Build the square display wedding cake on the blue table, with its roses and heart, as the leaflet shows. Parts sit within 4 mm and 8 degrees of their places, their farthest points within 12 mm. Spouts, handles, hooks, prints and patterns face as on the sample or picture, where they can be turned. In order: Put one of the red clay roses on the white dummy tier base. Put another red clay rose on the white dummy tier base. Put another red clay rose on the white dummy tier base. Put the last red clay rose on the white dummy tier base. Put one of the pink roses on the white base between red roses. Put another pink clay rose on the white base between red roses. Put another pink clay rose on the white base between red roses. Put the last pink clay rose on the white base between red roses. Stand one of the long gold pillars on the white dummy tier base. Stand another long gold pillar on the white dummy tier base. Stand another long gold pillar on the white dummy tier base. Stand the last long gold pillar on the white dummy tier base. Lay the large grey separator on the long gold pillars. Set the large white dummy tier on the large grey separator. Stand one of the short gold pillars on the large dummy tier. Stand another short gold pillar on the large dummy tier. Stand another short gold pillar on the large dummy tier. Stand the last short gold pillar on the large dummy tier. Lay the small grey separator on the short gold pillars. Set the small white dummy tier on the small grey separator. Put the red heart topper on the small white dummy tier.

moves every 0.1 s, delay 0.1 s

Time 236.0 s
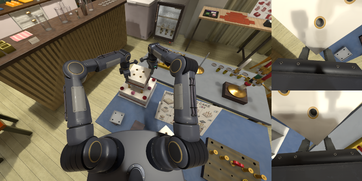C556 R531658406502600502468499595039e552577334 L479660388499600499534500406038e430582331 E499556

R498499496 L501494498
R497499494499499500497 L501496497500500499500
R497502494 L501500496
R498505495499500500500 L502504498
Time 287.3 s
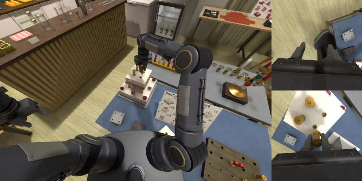C556 R510633385500600500596500529024e546554318 L387615286500600500580500560066e446529241 E499556

hold
hold
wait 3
R502500498
hold
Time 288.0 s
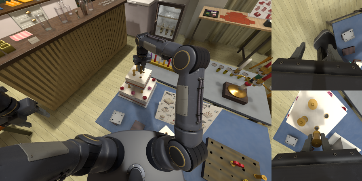C556 R509633386500600500596500529024e545555318 L387615286500600500580500560066e446529241 E499556

hold
R501499499
hold
R501500499
R501504499
R500510499
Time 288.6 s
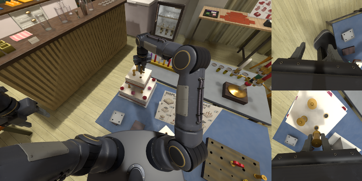C556 R509633386500600500596500529024e545555318 L387615286500600500580500560066e446529241 E499556

R500518499
R500523499
R501520499
R501513499
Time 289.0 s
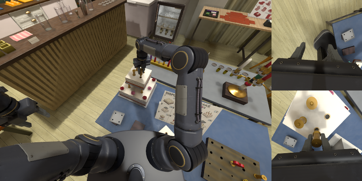C556 R509640385500600500596500529024e544557320 L387615286500600500580500560066e446529241 E499556

R501510499
R501509499
R501510499
R501511499
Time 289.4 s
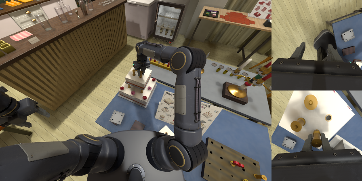C556 R509645386500600500596500529024e544558321 L387615286500600500580500560066e446529241 E499556

R501510499
R501508499
hold
hold
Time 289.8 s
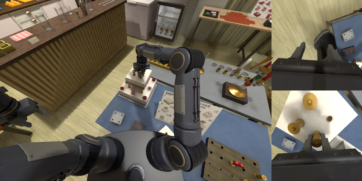C556 R509648386500600500596500529025e544559322 L387615286500600500580500560066e446529241 E499556

R501501499
R501500499500500500517
hold
hold
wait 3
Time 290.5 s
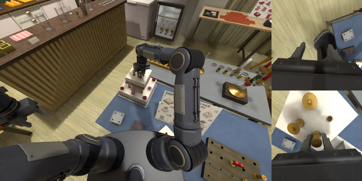C556 R509649386500600500596500529039e544559322 L387615286500600500580500560066e446529241 E499556

R501497499
R501490499
R500481499
R500473499
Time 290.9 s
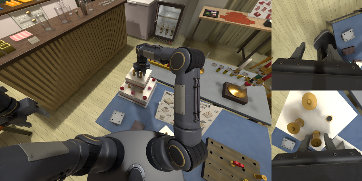C556 R509647385500600500596500529041e544559322 L387615286500600500580500560066e446529241 E499556

R502469497
R512472489
R524478478
R537488467500506500500
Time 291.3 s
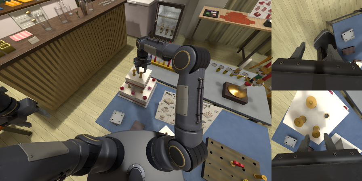C556 R510636384500600500596500529041e546554318 L387615286500600500580500560066e446529241 E499556

R545498461500512500500
R548506457499515500500
R549510456499516500500
R550511456500518500500
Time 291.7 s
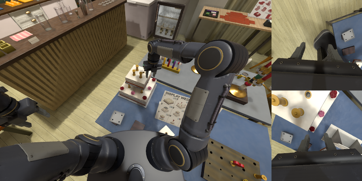C556 R527634369500600500599500516041e558543305 L387615286500600500580500560066e446529242 E499556

R549510456500518500500
R549509455499518499500
R549509456499517499500
R548510457500517500500
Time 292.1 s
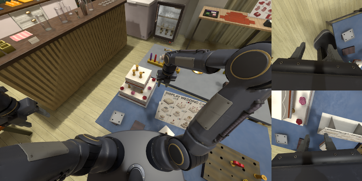C556 R547639352500600500600500491041e568537289 L387615286500600500580500560066e445529242 E499556

R549510457500517500500
R549510457500517500500
R548511457499517500500
R548513457499517500500
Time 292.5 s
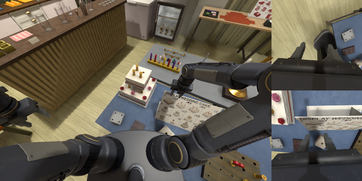C556 R567643334500600500594501467041e575534275 L387615286500600500580500560066e445529242 E499556

R548515457500517499500
R547516457500517499500
R546516458500517500500
R547517458499517500500
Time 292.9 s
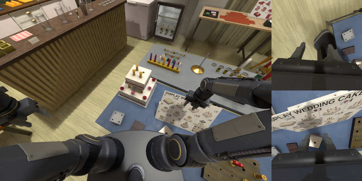C556 R587649317500600500583500445041e578533264 L387615286500600500580500560066e445529242 E499556

R548517458499517499500
R548518458500517499500
R547517458500516499500
R547517457499516500500
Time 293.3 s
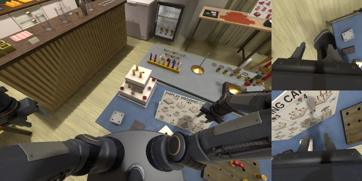C556 R607657300499600500567501426041e579534264 L387615286500600500580500560066e445529242 E499556

R547517459500517500500
R548518458500517499500
R547518458500517499500
R548518457500517500500
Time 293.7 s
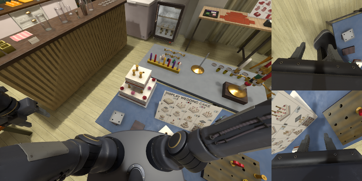C556 R626664282499600500548501412041e587539272 L387615286500600500580500560066e445529242 E499556

R548518457500517500500
R546517458499516499500
R546517458499517499500
R546517458500517499500
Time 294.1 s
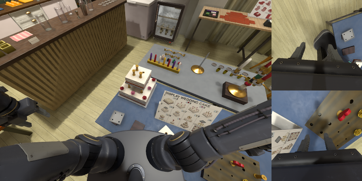C556 R646672265499600500525500403041e602550276 L387615286500600500580500560066e445529242 E499556

R547517458500517500500
R547517458500517500500
R547517458500517499500
R545516459500516499500
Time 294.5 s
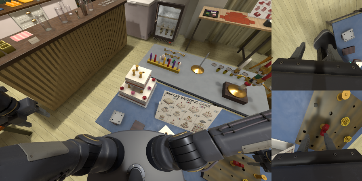C556 R665679248499600500501500400041e616565272 L387615286500600500580500560066e445529242 E499556

R543515462500515499500
R537513466500510499500
R530511473500505499500
R522507481
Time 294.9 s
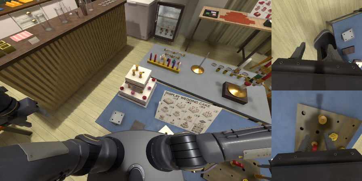C556 R683686232499600500481500402041e627583264 L387615286500600500580500560066e445529242 E499556

R514504488
R506501494
hold
R499499500
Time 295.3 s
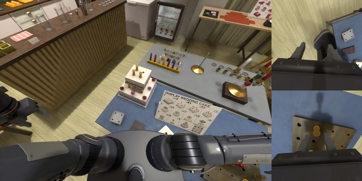C556 R690688226500600500480500402041e630591258 L387615286500600500580500560066e445529242 E499556

hold
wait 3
R498498501
hold
hold
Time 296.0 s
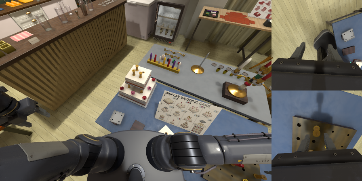C556 R690688226500600500480500402041e630591259 L387615286500600500580500560066e445529242 E499556

hold
R499507500
R499514500
R499517500
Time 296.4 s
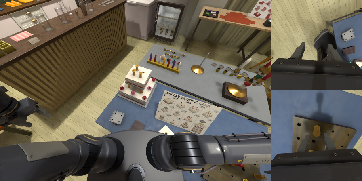C556 R689689226500600500480500402041e630591259 L387615286500600500580500560066e445529242 E499556

R499515500
R499513500
R499511500
R499512500
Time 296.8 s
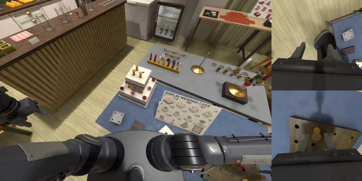C556 R689696227500600500480500402041e631596258 L387615286500600500580500560066e445529242 E499556

R499512500
R499511500
R499510500
R500506500
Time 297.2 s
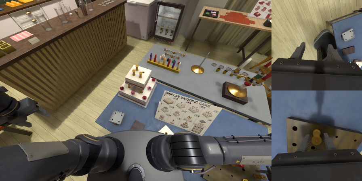C556 R689701226500600500480500402041e632600257 L387615286500600500580500560066e445529242 E499556

hold
hold
R499499501500500500480
hold
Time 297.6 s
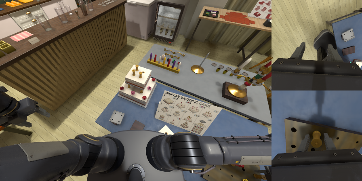C556 R689703226500600500480500402041e632601257 L387615286500600500580500560066e445529242 E499556

hold
hold
hold
hold
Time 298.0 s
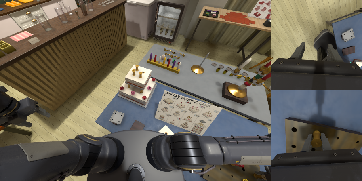C556 R689703227500600500480500402025e632601257 L387615286500600500580500560066e445529242 E499556

hold
R499499500500500500495
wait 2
R499495500
R499490500
R499483500
R498477501
R493473509
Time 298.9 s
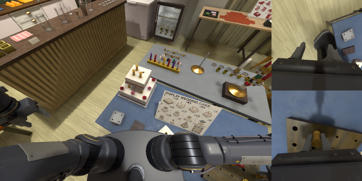C556 R689700227500600500480500402025e631598257 L387615286500600500580500560066e445529242 E499556

R486472519
R478470530500497500500
R473467539500493500500
R468466545500489500500
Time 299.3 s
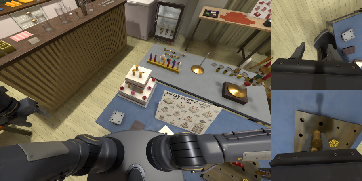C556 R684689234500600500481500402025e628585264 L387615286499600500580500560066e445529242 E499556

R466468546499487501500
R464468547500486501500
R464468547500485501500
R463468546500485500500
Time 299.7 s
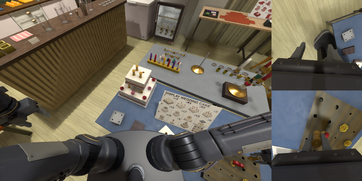C556 R671676252500600500498500400025e616565274 L387615286499600500580500560066e445529242 E499556

R463469546500485500500
R463469545500485501500
R463468546500485501500
R463469545500486500500
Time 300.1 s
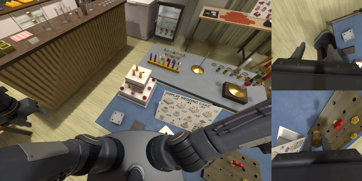C556 R656663271500600500520500402025e600549277 L387615286499600500580500560066e445529242 E499556

R461468545500485500500
R461468545500485501500
R461469543500485501500
R461471543500485500500
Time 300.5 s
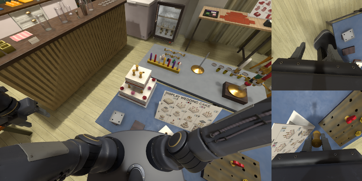C556 R641650290500600499540499408025e586538272 L387615286499600500580500560066e445529242 E499556

R460473543501485500500
R458476544501485501500
R457481545500484501500
R455487546500484500500
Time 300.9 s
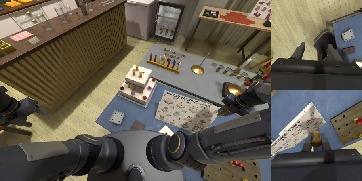C556 R624639308500600500559500419025e579534263 L387615286500600500580500560066e445529242 E499556

R453493547500483500500
R453497545500483501500
R453498546500483501500
R453498544500484500500
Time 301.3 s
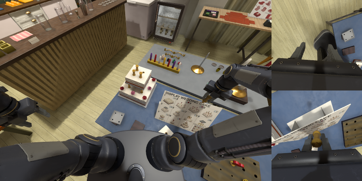C556 R605635327500600499576499436025e579534267 L387615286500600500580500560066e445529242 E499556

R452498543501484500500
R450499544501483501500
R450499543500483501500
R451498542500484500500
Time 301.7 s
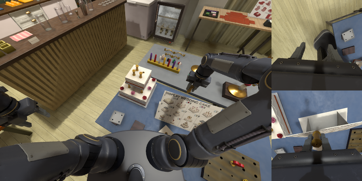C556 R585635346500600500590500455025e577536279 L387615286500600500580500560066e445529242 E499556

R450498542501484500500
R449498541501483500500
R450498539501483500500
R448498540500483500500
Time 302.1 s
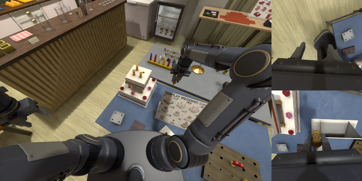C556 R565634363500600500597500478025e571540294 L387615286500600500580500560066e445529241 E499556

R448498539500484501500
R447498539500483501500
R448498537501484500500
R450499536501484500500
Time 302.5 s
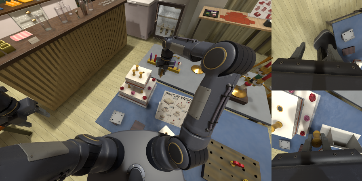C556 R543633380500600499600500502025e561547309 L387615286500600500580500560066e446529241 E499556

R452499534501485500500
R458499529501490500500
R465498523
R476498516501499501500
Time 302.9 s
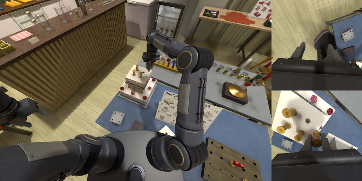C556 R523633394501600499598500522025e548559322 L387615286500600500580500560066e446529241 E499556

R484499510
R493499505
R498499501500500500500
hold
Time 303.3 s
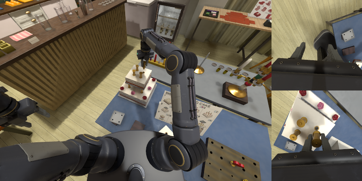C556 R515633399500600500597500523025e542565326 L387615286500600500580500560066e446529241 E499556

hold
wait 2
R502499498
hold
R502499498
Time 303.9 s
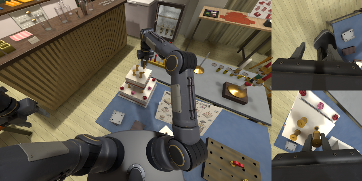C556 R515633399500600500597500523025e542565326 L387615286500600500580500560066e446529241 E499556

hold
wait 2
R501504498
R501510498
R501518498
